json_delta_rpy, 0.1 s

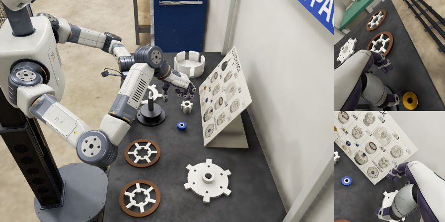R 576 -237 276, 0 0 -100, 100 10 0, 68, tips 15 5 124, 24 88 125, 6 89 125, -10 40 66, -21 39 60. L 398 -61 64, 0 0 -100, -2 100 0, 54, tips 15 -12 124, 24 -81 125, 6 -81 125, -10 -40 66, -22 -39 60. Base. Camera 397 -1022 939, 13 73 -67, 99 -17 1

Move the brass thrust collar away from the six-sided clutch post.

{"right": {"position": {"x": 8.4, "y": 19.5, "z": -14.8}, "rotation": {"roll": 0.2, "pitch": -0.2, "yaw": 2.2}, "grip": 0.68, "thumb": {"thumb_x": 0.0, "thumb_y": -4.4, "thumb_z": 0.0}, "index": {"index_x": -1.0, "index_y": 2.1, "index_z": -0.1}, "middle": {"middle_x": 1.0, "middle_y": 2.1, "middle_z": 0.0}}, "left": {"position": {"x": -0.4, "y": 8.6, "z": -1.4}, "rotation": {"roll": -0.3, "pitch": 0.0, "yaw": -4.8}}}
